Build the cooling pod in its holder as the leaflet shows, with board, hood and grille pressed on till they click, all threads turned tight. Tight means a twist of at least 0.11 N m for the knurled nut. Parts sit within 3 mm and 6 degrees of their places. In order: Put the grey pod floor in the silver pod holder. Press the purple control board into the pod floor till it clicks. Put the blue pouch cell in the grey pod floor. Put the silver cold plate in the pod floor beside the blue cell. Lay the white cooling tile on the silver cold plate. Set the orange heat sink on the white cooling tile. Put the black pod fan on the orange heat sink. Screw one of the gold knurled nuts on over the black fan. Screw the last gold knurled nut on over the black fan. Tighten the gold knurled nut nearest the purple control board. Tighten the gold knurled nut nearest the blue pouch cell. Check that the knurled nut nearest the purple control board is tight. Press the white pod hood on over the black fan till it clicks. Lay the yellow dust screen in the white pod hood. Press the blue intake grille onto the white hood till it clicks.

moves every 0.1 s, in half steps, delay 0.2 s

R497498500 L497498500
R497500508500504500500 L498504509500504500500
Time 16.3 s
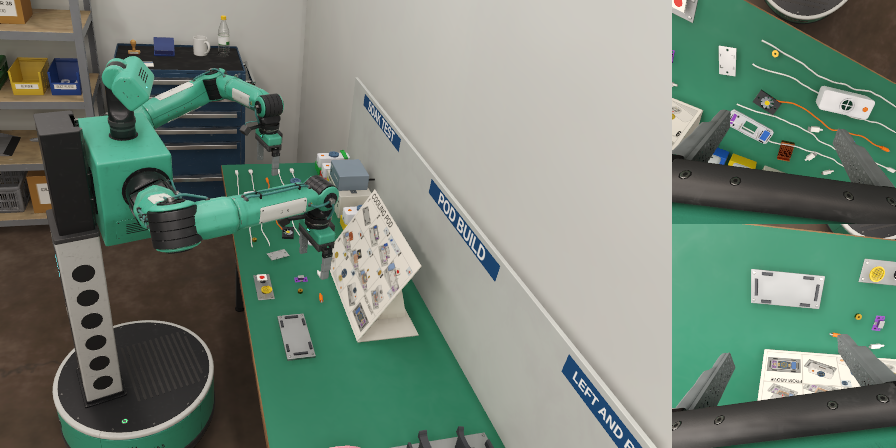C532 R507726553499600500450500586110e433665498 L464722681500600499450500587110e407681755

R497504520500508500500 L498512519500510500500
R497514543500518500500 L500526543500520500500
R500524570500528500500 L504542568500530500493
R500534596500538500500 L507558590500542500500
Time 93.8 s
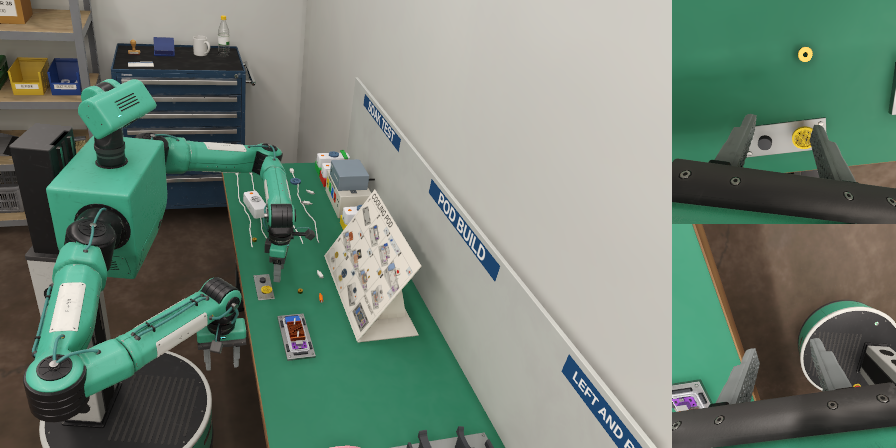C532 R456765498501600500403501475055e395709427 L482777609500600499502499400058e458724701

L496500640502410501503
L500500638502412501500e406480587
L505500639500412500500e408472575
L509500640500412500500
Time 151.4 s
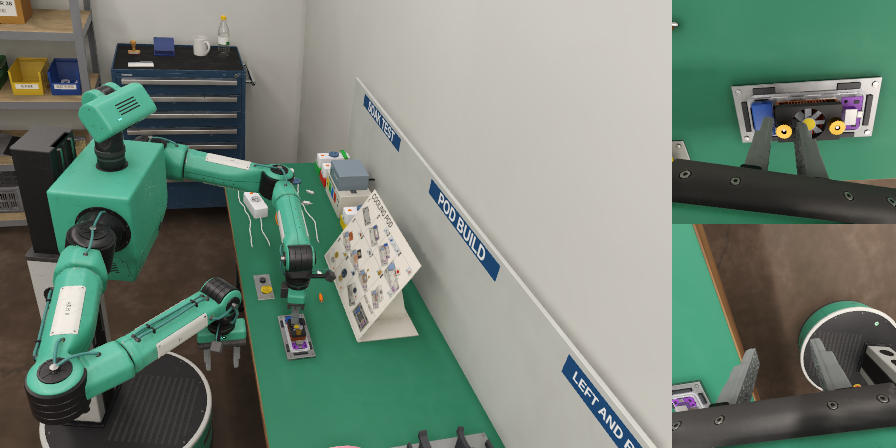C532 R456765498501600500403501475055e395710427 L499779558500600500511500401023e474718649

L497498500498386499500
L499498502500388500500
L500498503500408500500
L499498502500438500489
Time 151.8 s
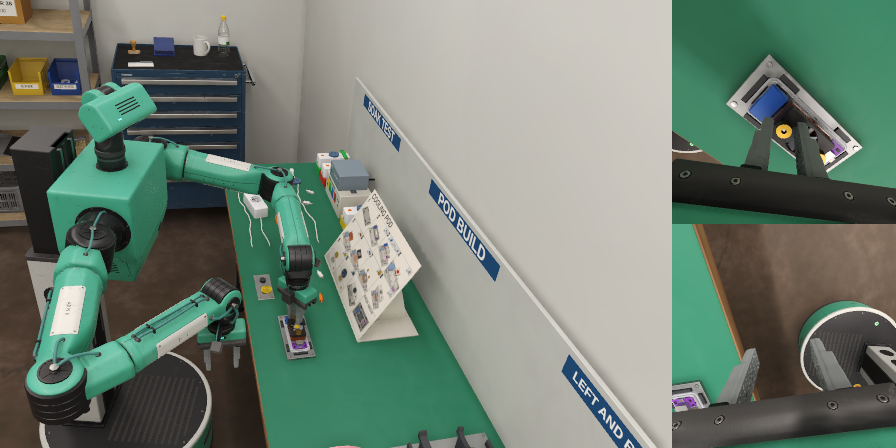C532 R456765498501600500403501475055e395710427 L498779558500600499581500442023e474720649

L496498502500488500500
L496498502500534500500
L499498502500576500500
L499498502500602500500
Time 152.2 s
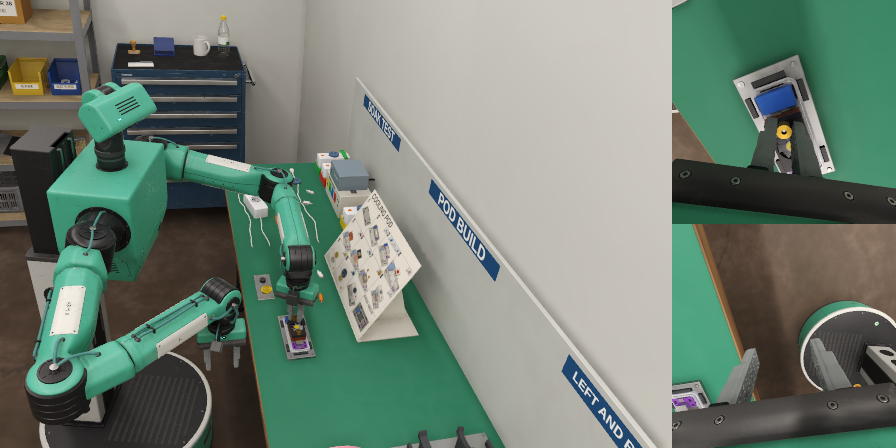C532 R456765498501600500403501475055e395710427 L498779558500600500595500468015e473721649

L499498502500614500496
L498498503500616500500
L498498503500614500500
L499498502500616500500
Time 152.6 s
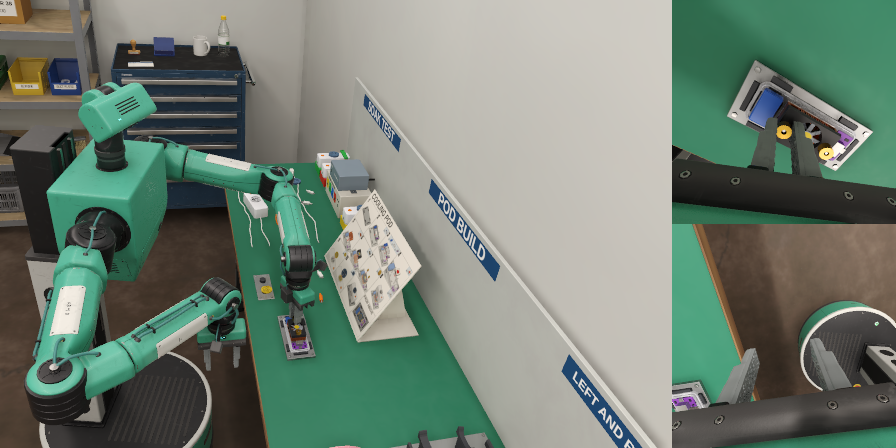C532 R456765498501600500403501475055e395710427 L498779558500600500550500413015e474719649

L499498502500616500500
L499498502500616500500
L499498502500614500500
L498498503500616500500
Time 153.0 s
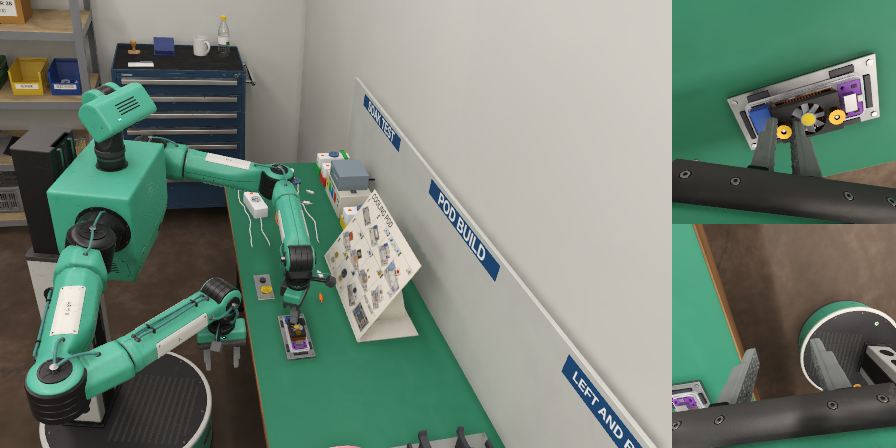C532 R456765498501600500403501475055e395710427 L498779558500600500468500405015e474717649

L498498503500616500500
L499498502500614500500
L499498502500614500500
L499498502500616500500
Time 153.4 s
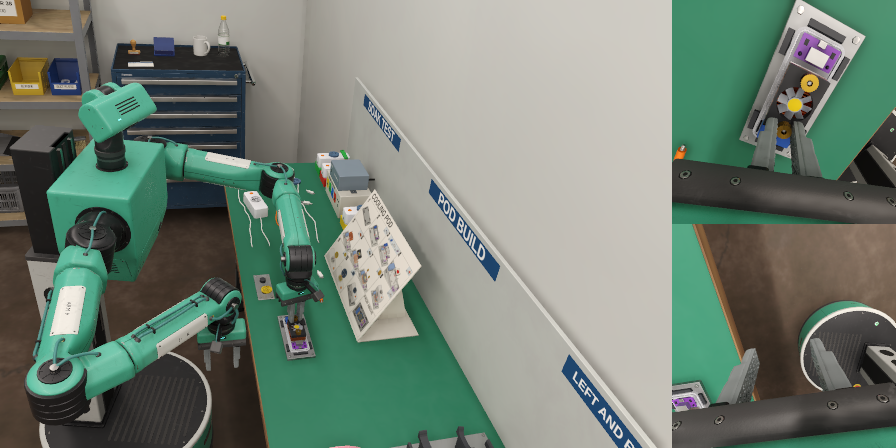C532 R456765498501600500403501475055e395710427 L498779558500600500408500461015e474716649

L499498502500616500500
L499500502500616500500
L499500502500616500500
L499500502500616500500
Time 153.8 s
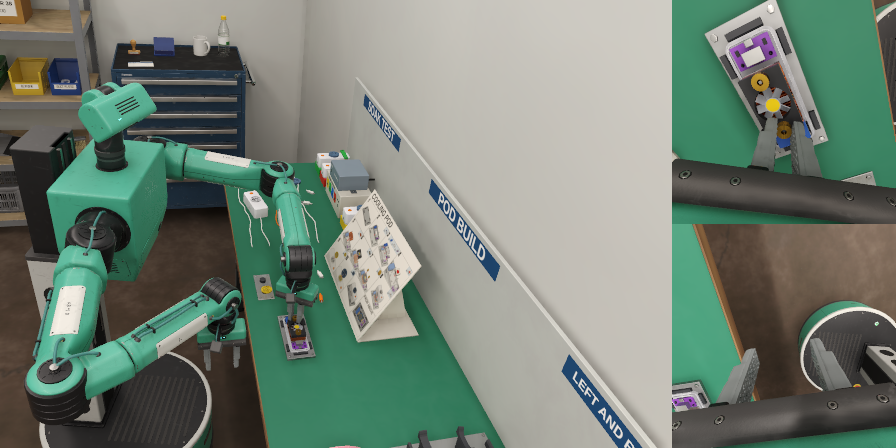C532 R456765498501600500403501475055e395710427 L498779558500600500409500542015e474715648

L499500502500616500500
L499500502500614500500
L499500502500614500500
L499500502500614500500
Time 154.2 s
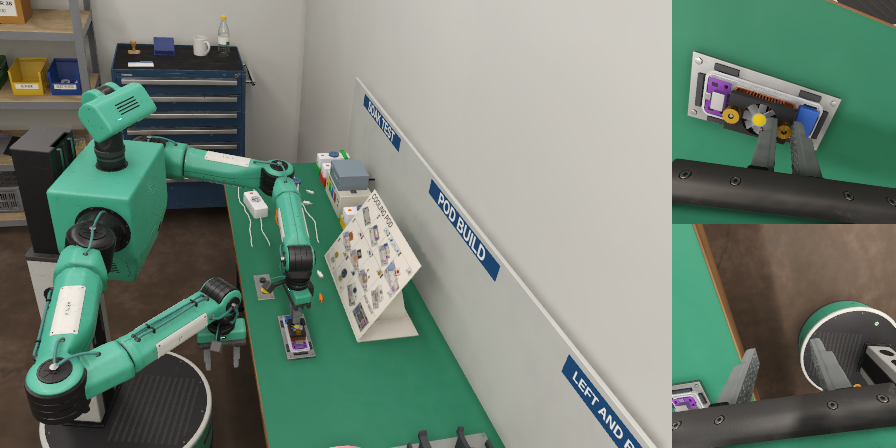C532 R456765498501600500403501475055e395710427 L498779558500600500472500596015e474714648

L499500502500616500500
L499500502500612500500
L499500502500592500500
L499500502500566500500
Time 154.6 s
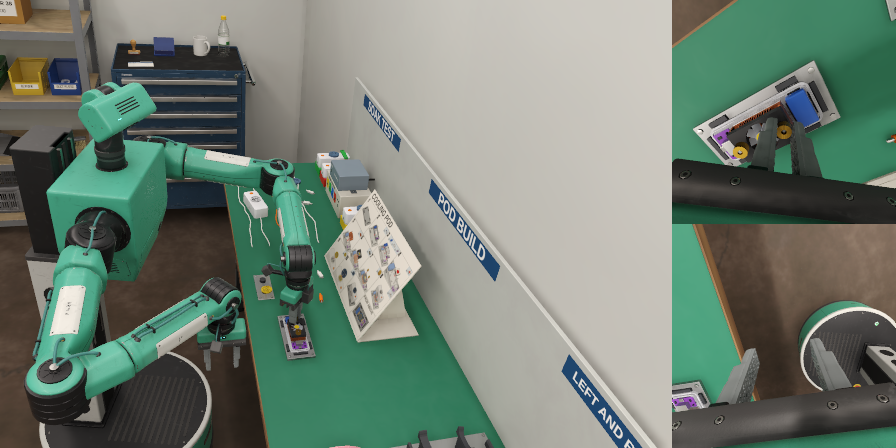C532 R456765498501600500403501475055e395710427 L498779558500600499552500586015e474713648

L499500502500534500500
L499500502500512500500
hold
hold
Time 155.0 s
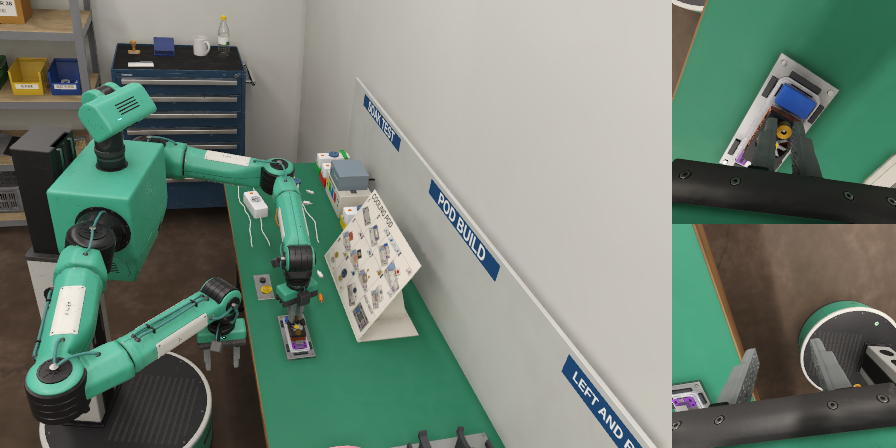C532 R456765498501600500403501475055e395710427 L498779558500600499581500558015e474712648

L499500502500476500510
L499500502500450500508
L499498502501420498500
L498496503501398498500
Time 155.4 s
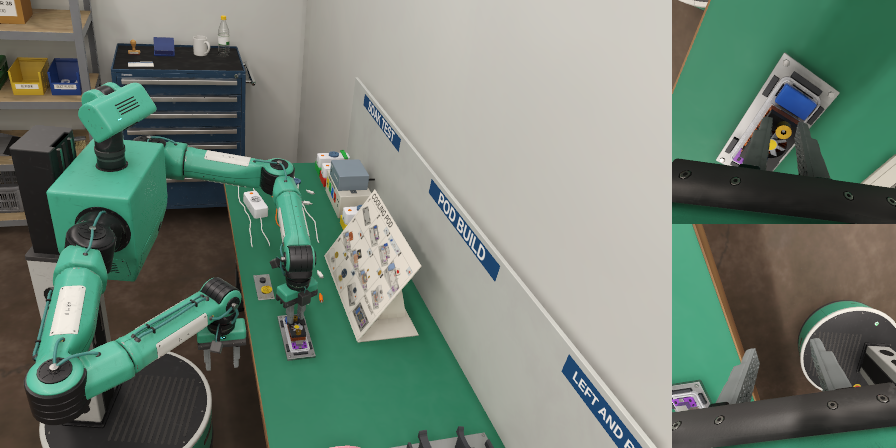C532 R456765498501600500403501475055e395710427 L499779558500600500575500566025e474713648

L496496502498388499500
L497498500498386499500
L499498502500384500500
L499498502500384500500
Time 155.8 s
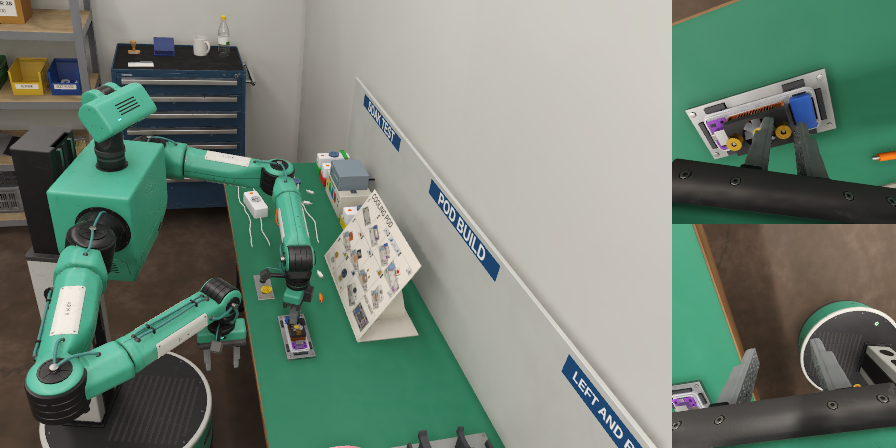C532 R456765498501600500403501475055e395710427 L498779558500600500511500599023e474713648

L499498502498386499500
L498498503498386499500
L498498503500384500500
L499498502500384500500
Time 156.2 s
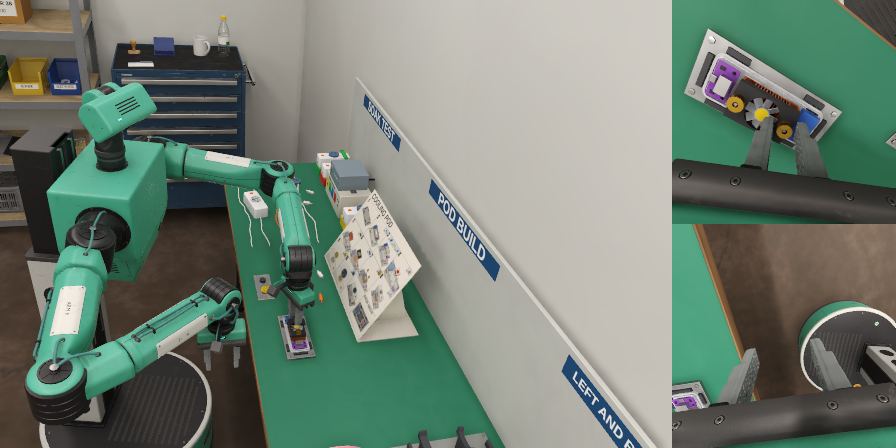C532 R456765498501600500403501475055e395710427 L499779558500600500434500575023e474714648

L497498500498386499500
L497498500498384499500
L498498503500384500500
L498498503500384500500
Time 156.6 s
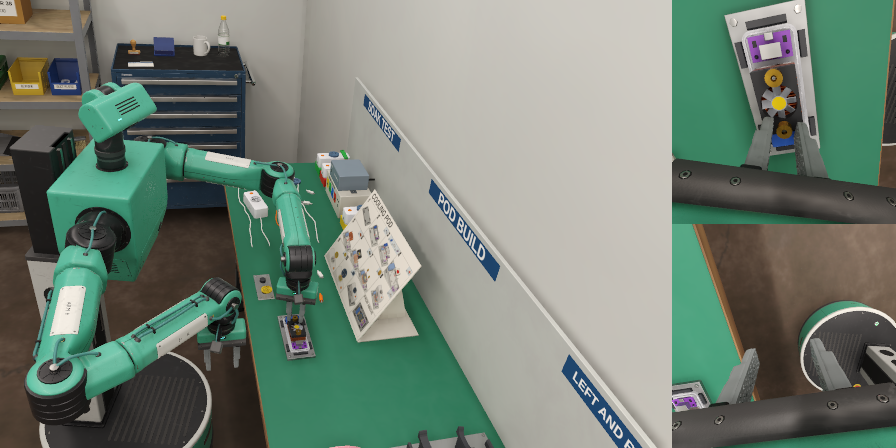C532 R456765498501600500403501475055e395710427 L498779558500600499400500500023e474715648

L499500502501384498500
L499498502501386498500
L499498502498386499500
L499498502498384499500
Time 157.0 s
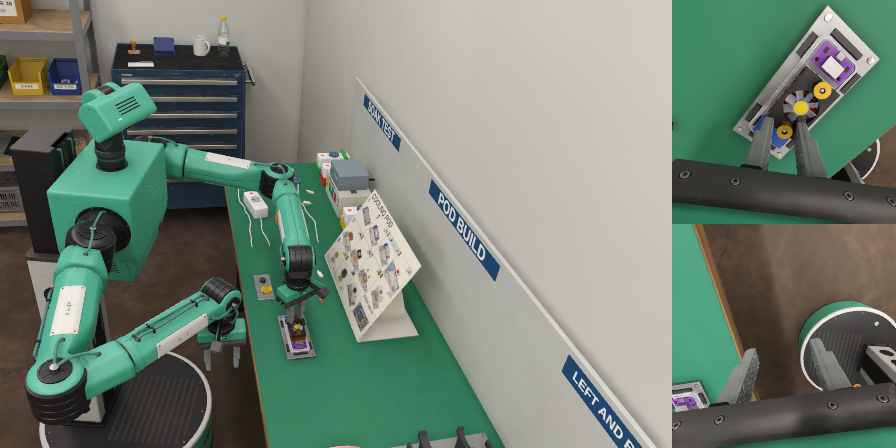C532 R456765498501600500403501475055e395710427 L498779558500600500434500425023e474716649

L499498502500382500500
L497498500500384500500
L496498502500386500500
L498498503500386500500
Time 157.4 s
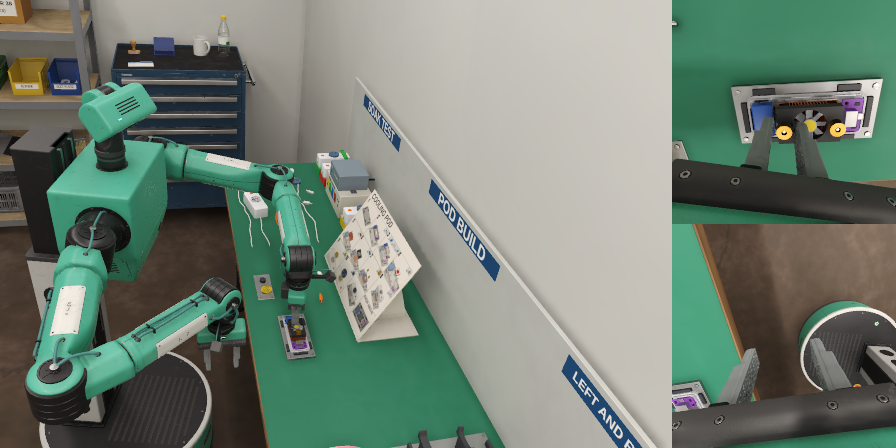C532 R456765498501600500403501475055e395710427 L499779558500600500513500401023e474718649

L499498502500386500500
L499498502500388497500
L499498502501410498500
L498498503500438500489
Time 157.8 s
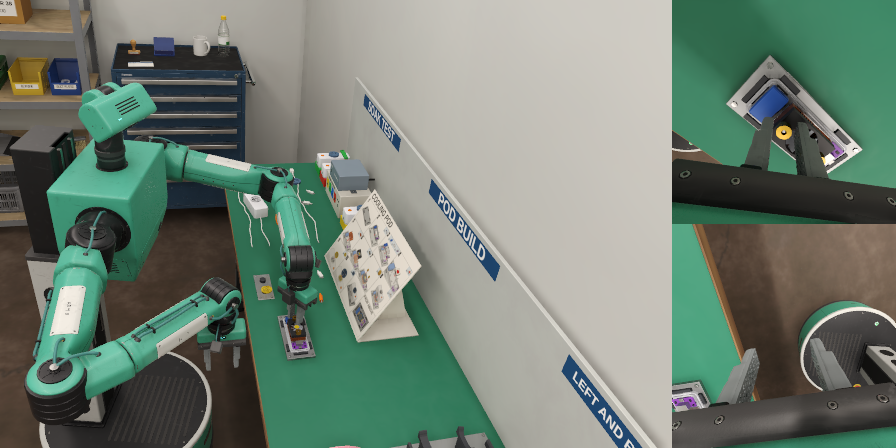C532 R456765498501600500403501475055e395710427 L498779558500600500582500442023e474720649

L496498502500486500500
L499498502500534500500
L499498502500576500500
L499498502500602500496
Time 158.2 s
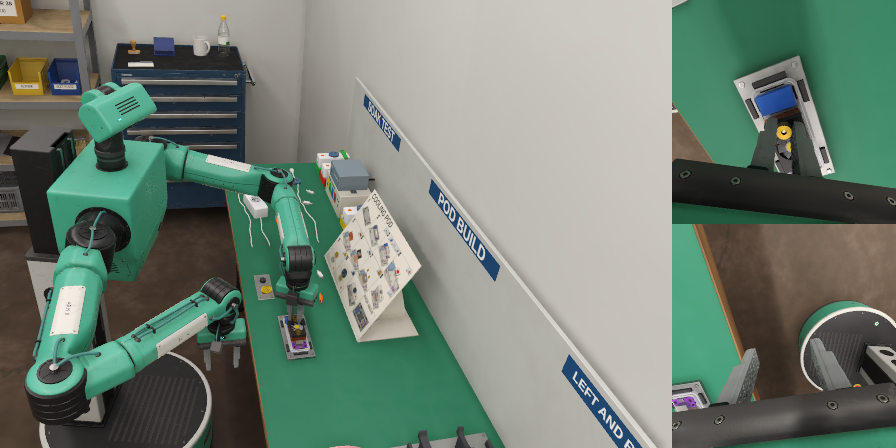C532 R456765498501600500403501475055e395710427 L498779558500600500595500469015e473721649

L499498502500612500500
L499498502500616500500
L498498503500616500500
L498498503500616500500
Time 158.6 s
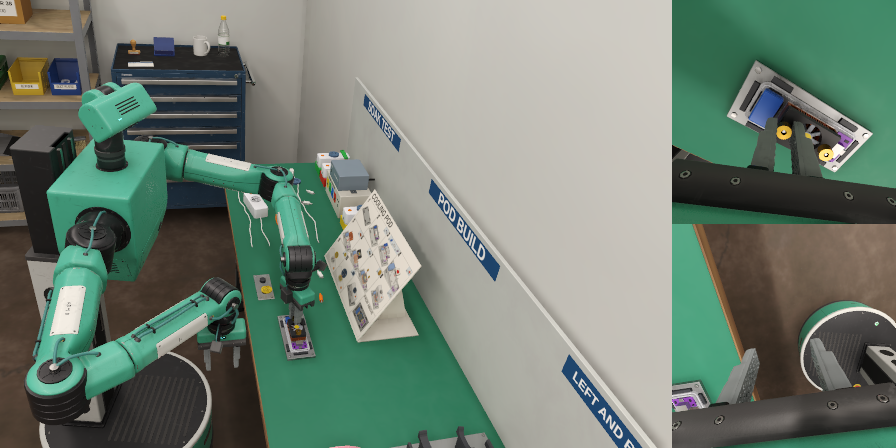C532 R456765498501600500403501475055e395710427 L499779558500600500550500414015e474719649

L498498503502614501500
L498500503502616501500
L498500503500616500500
L498500503500614500500
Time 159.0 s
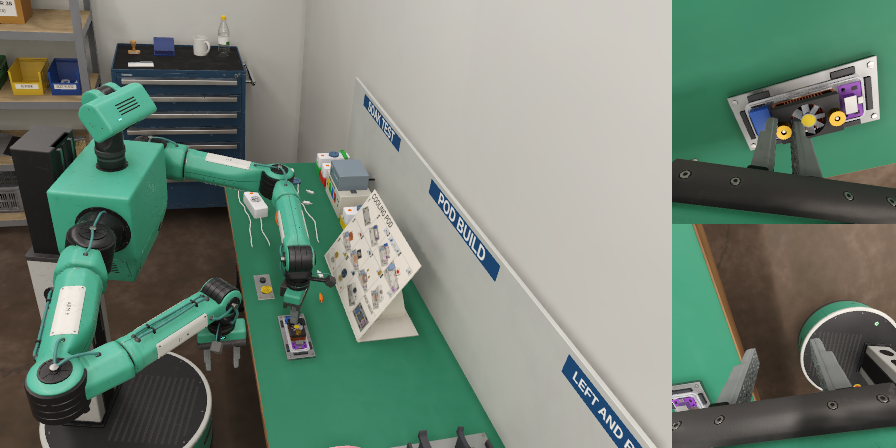C532 R456765498501600500403501475055e395710427 L499779558500600500469500405015e474717649

L498500503500614500500
L498500503502614501500
L498500503502616501500
L498500503500616500500
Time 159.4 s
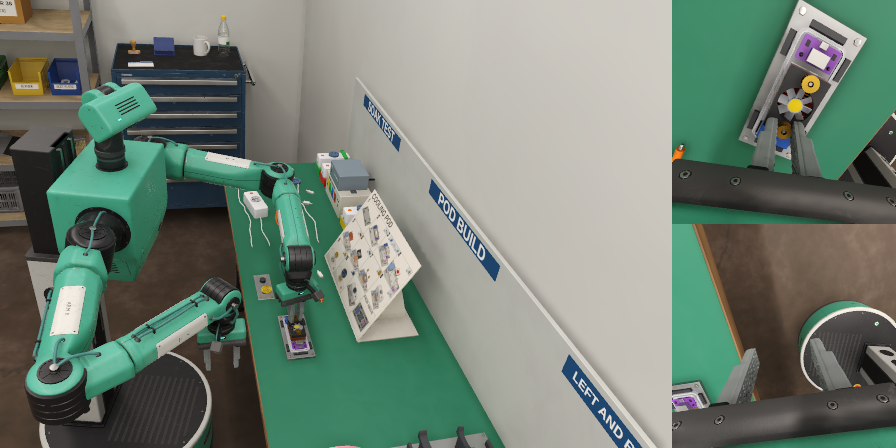C532 R456765498501600500403501475055e395710427 L498779558500600499408500460015e474716649

L498500503500616500500
L498500503500616500500
L498500503502614501500
L499500504502616501500
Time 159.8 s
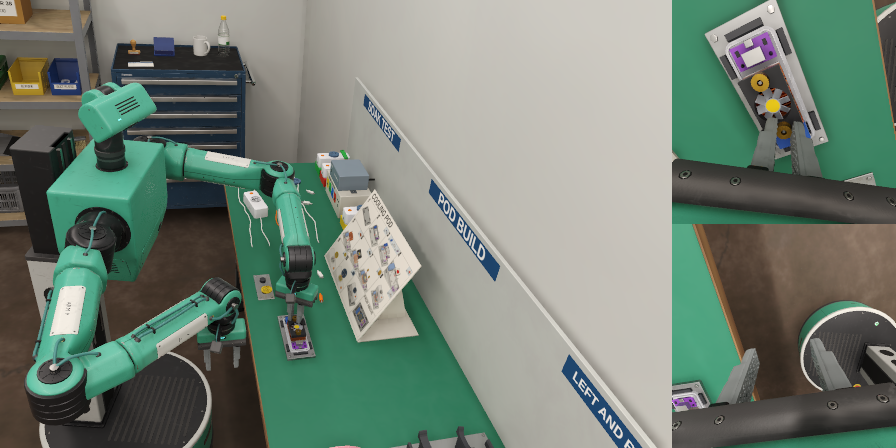C532 R456765498501600500403501475055e395710427 L498779558500600499409501542015e474715649

L500500503500616500500
L500500503500614500500
L499500502500614500500
L499500502500616500500
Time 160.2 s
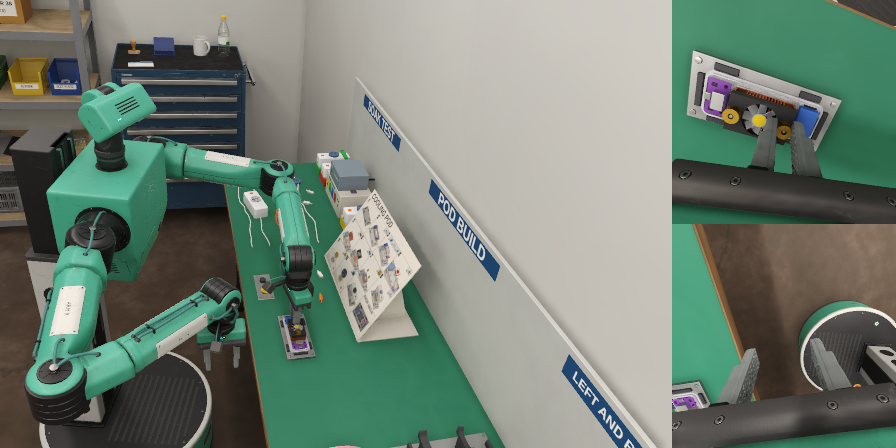C532 R456765498501600500403501475055e395710427 L498779558500600500470500596015e474714648

L499500502500614500500
L499500502500612500500
L499500502500592500500
L499500502500564500500
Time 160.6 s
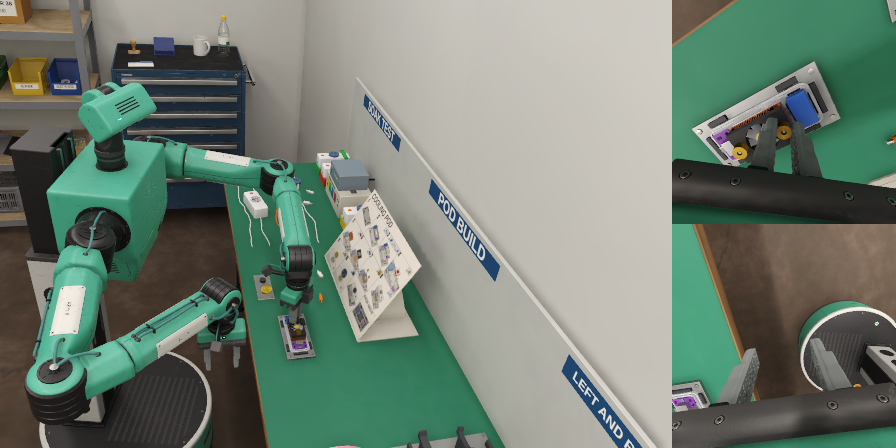C532 R456765498501600500403501475055e395710427 L498779558500600500551500586015e474713648

L499500502500534500500
L499500502500514500500
hold
hold
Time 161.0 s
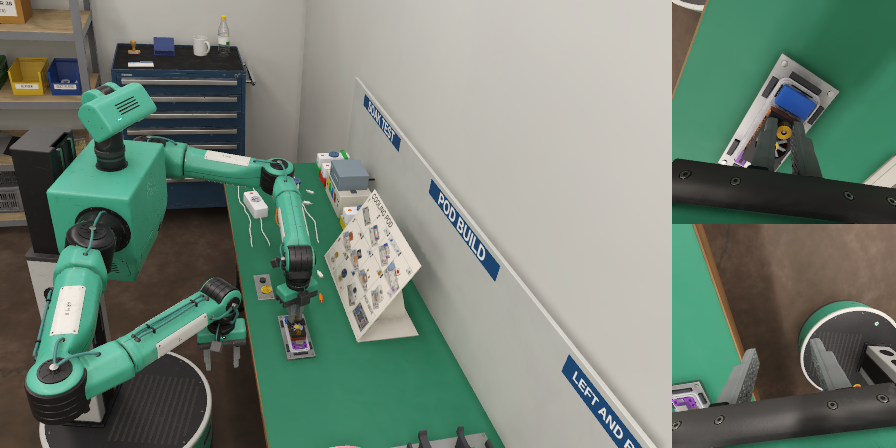C532 R456765498501600500403501475055e395710427 L498779558500600500581500559015e474712648

L499500502500476500510
L499500502500450500508
L499500502501420498500
L499500502501398498500
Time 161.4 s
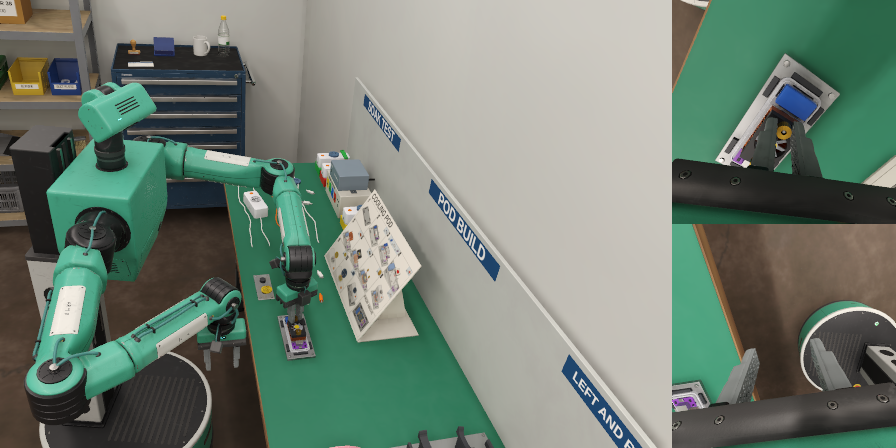C532 R456765498501600500403501475055e395710427 L498779558500600500574500567015e474713648

L499500502500386500500
L499500502498382499500
L499498502500384497500
L499498502498382499500
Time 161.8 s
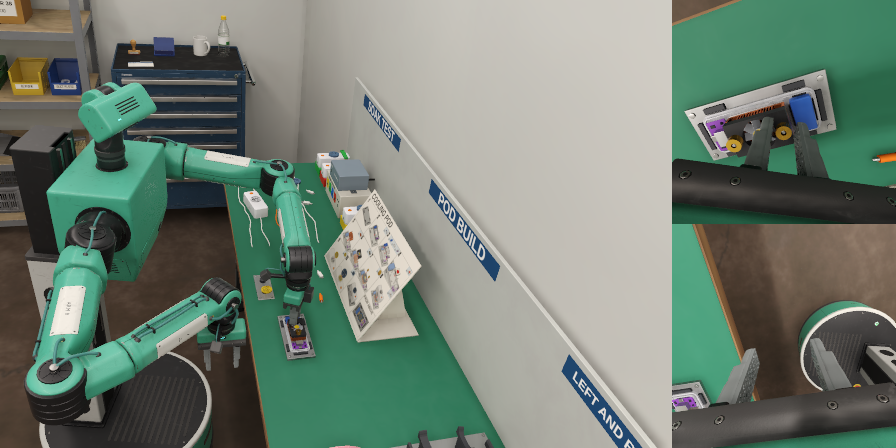C532 R456765498501600500403501475055e395710427 L498779558500600500511500599023e474713648

L497498500500384500500
L499498502500384500500
L499498502500384500500
L498498503498386499500
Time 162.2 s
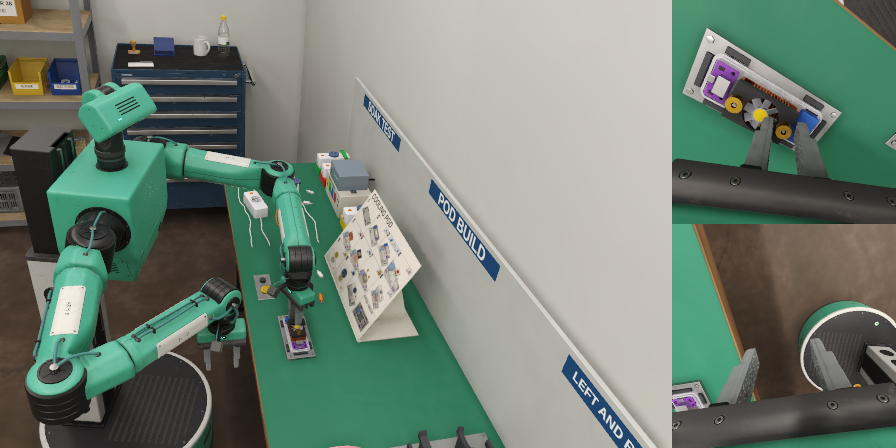C532 R456765498501600500403501475055e395710427 L498779558500600500432500574023e474714648

L496498502500386497500
L497498500500386500500
L499498502500384500500
L499498502500384500500
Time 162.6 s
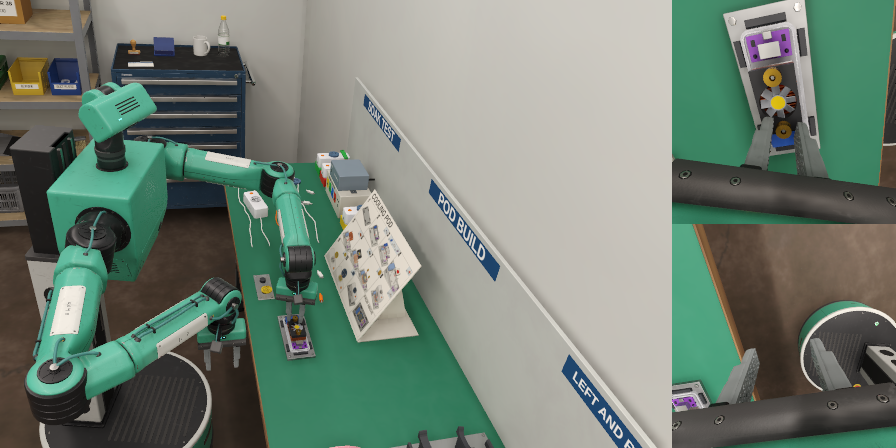C532 R456765498501600500403501475055e395710427 L498779558500600500400500500023e474715649

L499498502500386497500
L499498502500386497500
L498498503500384500500
L499498502500386500500
